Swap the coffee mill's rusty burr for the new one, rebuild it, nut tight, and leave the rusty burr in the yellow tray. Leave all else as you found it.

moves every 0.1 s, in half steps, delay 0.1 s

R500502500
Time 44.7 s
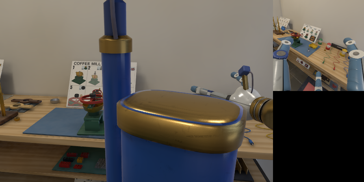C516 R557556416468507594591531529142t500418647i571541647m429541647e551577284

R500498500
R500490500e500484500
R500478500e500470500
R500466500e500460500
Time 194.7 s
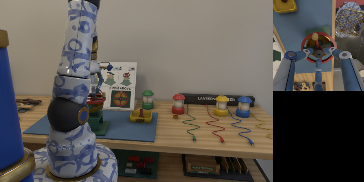C516 R449580512502600501435502424034t500475646i522512646m478513646e463487438

R502514500500462500500
R504514500
R504510500
R504504500500500502500
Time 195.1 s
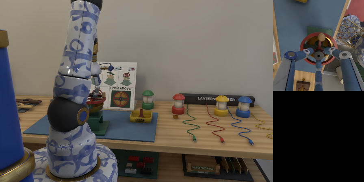C516 R449582512502600501455502411034t500475646i522512646m478513646e465488439

hold
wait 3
R502504500
hold
hold
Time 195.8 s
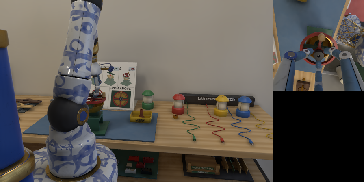C516 R449582512501600501455501411034t500475646i522512646m478513646e465488439

hold
Rt500504500i496498500m503498500
hold
Rt500504500m503498500
Rt500504500i496498500m504498500
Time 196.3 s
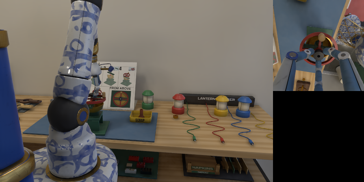C516 R449582512501600501455501411028t500478646i519511646m480511646e465488439

Rt500499500i496498500
Rt500502499i497498499m503498499
Rt500509496i489494494m511494494
Rt500516493i482490489m518490490
R504504500500514500500t500517492i480488488m520489488
R504502500500540500500i480489488
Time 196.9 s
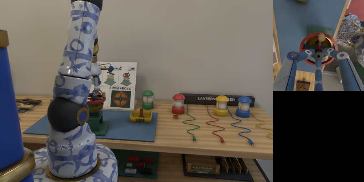C516 R449582512501600501453501412023t500481646i517509646m483510646e465488439

R502502500500570500500m520488488
R504502500500596500500m519487489
R504502500500610500500m518487489
R502502500500614502500
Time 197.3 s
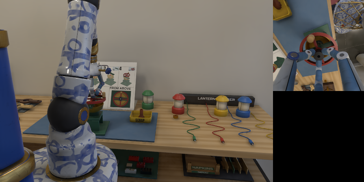C516 R449582512502600501412502452022t500481646i517508646m484511646e462487439

R502502502500614502500
R504502502500616500500i479492489m518487489
R504502502500614500500
R504502502502614500500
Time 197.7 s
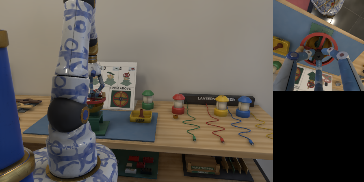C516 R449582512502600500407502537022t500481646i518508646m484510645e459487439

R504502502502614500500
R504502502500614500500
R504502502500616500500i478492488m517486489
R504502502502614500500
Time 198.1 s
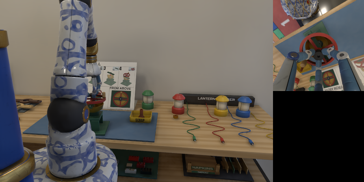C516 R449582512502600500469501595022t500481646i517508646m484510645e456487439

R504502502502614500500
R506502502502614500500
R506502502502614500500
R506502500502614500500
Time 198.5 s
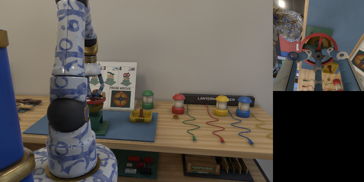C516 R449582512502600500554499584022t500481646i517509646m483510646e454486438

R506502500502614500500
R506502500502614500500
R506502500502614500500i479493489
R506502500500614500500
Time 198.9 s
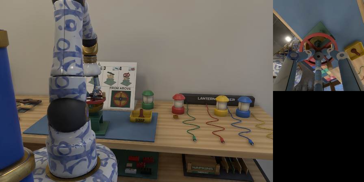C516 R449582512502600501599498513022t500481646i517509646m483510646e451486438

R506502500500602500500
R506502498500582500500
R504502498500554500500
R504502498500524500500
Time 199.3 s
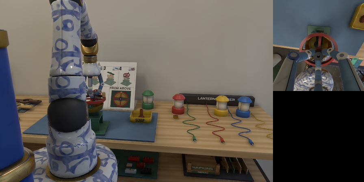C516 R449582512501600500584499446022t500481646i516509646m482509646e449487438

hold
hold
R504500498t500512495i484494492m515490492
R504498498t500504499i494498498m505497498
Rt500499500i501500500m499500500
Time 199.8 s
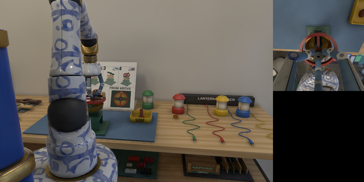C516 R449582512501600500580499441023t500480646i517509646m482509646e449486438

R504498498i501501500m499501500
R504494500t500499499i501501499m499501499
R504492500500494500500t500499499i501501499m498501499
R504494500500472500500t500499499i501501499m498501500
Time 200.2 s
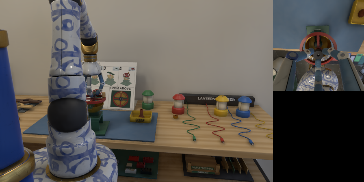C516 R449581512502600500581499441027t500477646i519510646m481510646e449486438

R504496500500446500500i501501500
R504498502498416500500
R504502502498394500500t500499501i502501501
R502504502498388500500t500498501i502502501m499501501
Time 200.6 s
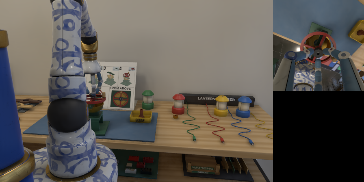C516 R449580512502600500599498487030t500477646i520511646m479511646e450486437

R502502500498386500500
R504502500498384500500
R504504500498384502500
R504504500498386502500i501500500
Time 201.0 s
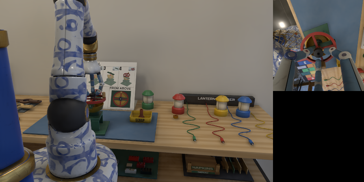C516 R449580512502600500573498568033t500475647i521512646m478512647e452486437

R504502500500386500500m500501500
R504502500500386500500
R504502502498386500500
R504504502498386500500
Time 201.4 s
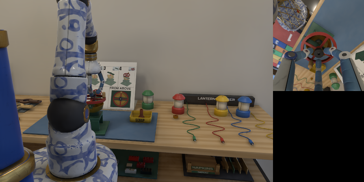C516 R449580512502600501495499600034t500475647i522512646m478513647e455486437

R502504500498386500500
R502502500498384500500
R504502502498384500500
R504502500498388500500
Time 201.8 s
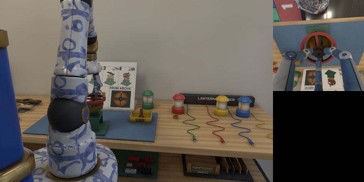C516 R449580512502600500420501559034t500475647i522512646m478513647e457486438

R502502500498386500500
R502504500498386502500
R504504500500386502500e498502502
R504502500500384500500
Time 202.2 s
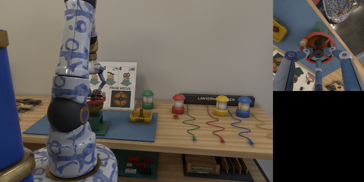C516 R449580512502600500403502477034t500475647i522512646m478513647e460487438

R502502500500388500500
R506506500500408500500
R504510500500432500500
R502514500500464500500
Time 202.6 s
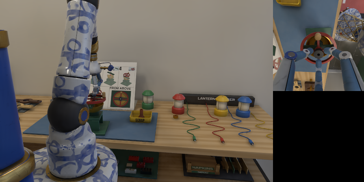C516 R449581512502600501446501416034t500475647i522512646m478513647e462487438

R504514500500488500500
R504510500
hold
hold
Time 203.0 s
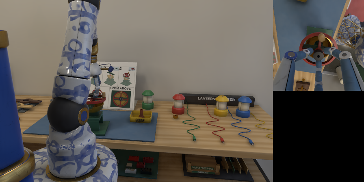C516 R449583512502600501455501411034t500475647i522512646m478513647e463487439

hold
Rt500505500i496498500m505497500
hold
Rt500505500i496498500m505497500
Rt500501500i496498500m501499500
Ri496498500
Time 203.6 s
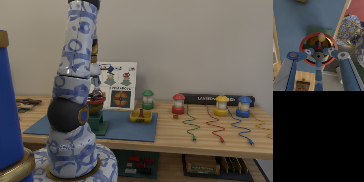C516 R449583512502600501455501411026t500479647i518510647m481511648e463487439

Rt500504499i497498499m505496498
Rt500511495i490494494m514492493
Rt500514493i485492491m518489490
R504502500500514500500t500513494
R504502500500538500500
R504502500500564500500
R504502500500588502500m516491492
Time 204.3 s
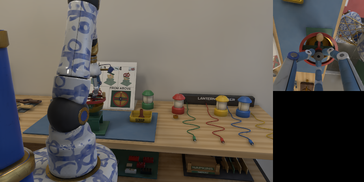C516 R449583512502600501443502418023t500481646i517510646m483510647e462487439

R504502500500602502500t500514494i484491491m519489490
R502502500500606500500t500515493i482489489m520488488
R502502500500608500500t500517492i479488488m522487487
R504502500500608500500
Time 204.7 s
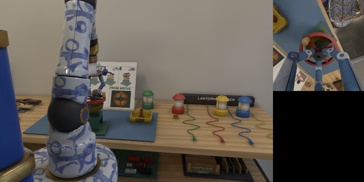C516 R449583512502600500403502477023t500481646i517509646m483510646e460487439

R504502500500608500500i479489488
R504502500500606500500
R504502500502608500500
R502502500502606500500
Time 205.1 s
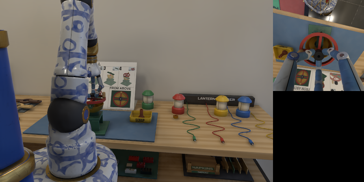C516 R449583512502600500417502556022t500481646i517509646m484510646e457487439

R502502500500606500500
R504502502500608502500
R504502502502606500500
R504502500502608500500
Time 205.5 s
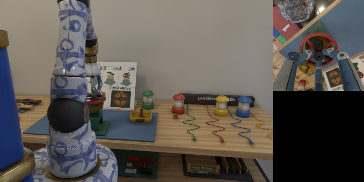C516 R449583512502600500483500599022t500481646i517509646m484510646e455487439

R504502500502608500500
R504502502502608500500
R504502502502606500500
R504502502502606500500
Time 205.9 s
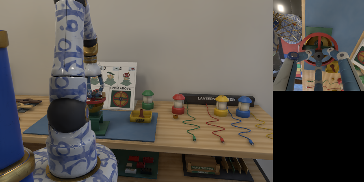C516 R449583512502600500561499579022t500481646i517509646m484510646e452487438

R504502502500606500500
R504502502500608500500
R504500502502598500500
R506500502502582500500i477492488m519485488
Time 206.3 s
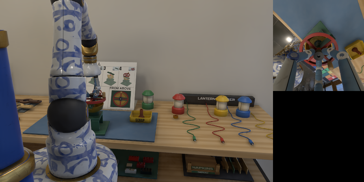C516 R449583512502600500599498511022t500481646i518507646m485512646e450487439

R506502500500564500500t500511495i482499492m511485492
R506500500500554500500t500513494i479501491m511482491
R504500500500546500500t500515493i476501489m513480489
R504500500500540500500t500517492i474500488m515478488
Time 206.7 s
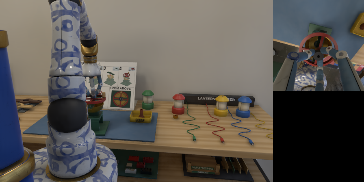C516 R449583512501600500591499459022t500481646i519503645m487514646e448487439

R504500500500528500500i474501488m514477488
Ri473502488m514476487
Ri473503488
Rt501516492m513474487
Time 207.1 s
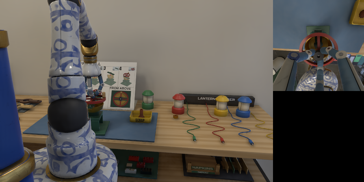C516 R449583512501600500581499442021t500482646i518503645m487514646e448487439

Rt501516492i473504488
Rt501516492i472505488m512473487
hold
R504500498500514500500
R504500498500538500500t501516492m512472486
R504502498500540500500
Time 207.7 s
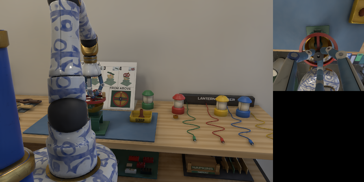C516 R449583512502600500577499437021t500481646i518503645m487514646e448487439

R504502498500524500500
hold
R504500498500504500500t501517492i473508488
Rt501517492
Rt501509497i486500495m509487494
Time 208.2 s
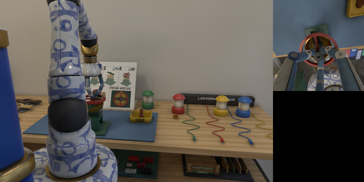C516 R449583512502600500568499427022t500481646i518501645m488516646e447487439

R504498498t500500499i500499500m501500500
Rt500499500i501501500m499500500
Rt500499500m497500500
R504496500t500499500i500503500m497500500
R504488500t500498499i501503500m497501500
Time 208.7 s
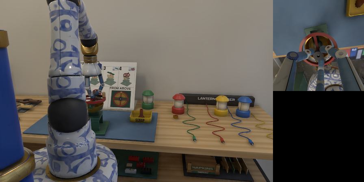C516 R449582512502600500567499426027t500478647i521500645m487517646e447487438

R502476500502498500500t500495499i504507500m493500500
R502462500506496500500t500494499i503510500m492498500
R504446498520488500500t500497500i502509501m493497500
R504434496542474497500i500505501
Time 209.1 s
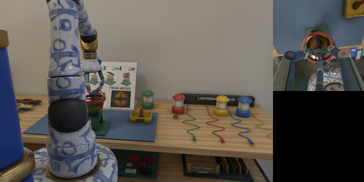C516 R449577512502600503568501427035t500473646i524507645m481516646e448485435

R503428490559464493500i500502501
R505430488567460487500m499499500
R505434488565462485500i500501500
R505440484555468484500
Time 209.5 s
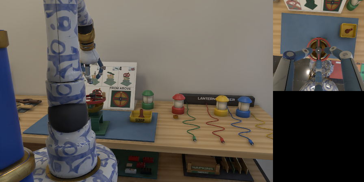C516 R449561511502591542584521451038t500473646i524513647m477514646e454480408

R505452484541478485500
R505470488525488492500
R506484495512494497500
R506494498504498498500
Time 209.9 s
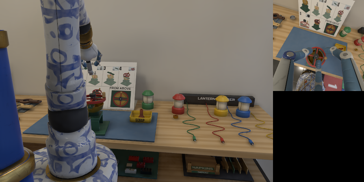C516 R449550509500572569593525474038t500473646i524513646m477514646e459482388

hold
hold
hold
hold
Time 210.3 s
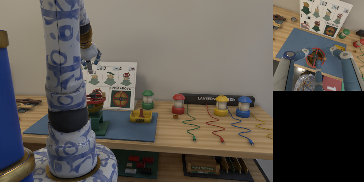C516 R449549508500571571594524476038t500473646i524513646m477514646e459482387

R508502503
hold
hold
hold
hold
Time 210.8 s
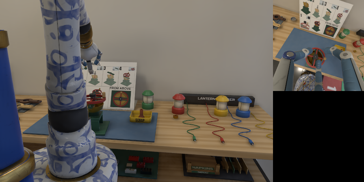C516 R449549508500571570594524475038t500473646i524513646m477514646e459482387

hold
hold
hold
hold
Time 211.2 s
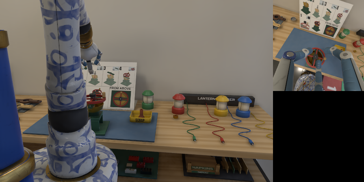C516 R449549508500571570594524475038t500473646i524513646m477514646e459482387

hold
